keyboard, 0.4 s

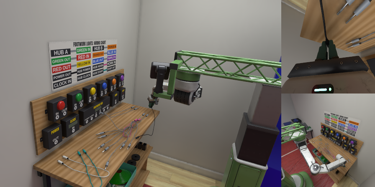R 156 692 1643, -16 91 39, -93 0 -38, 11. Base. Camera 753, 3 33 94, 100 -9 0

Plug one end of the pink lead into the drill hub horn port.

> a35 r96 w3 i1 j1 x11
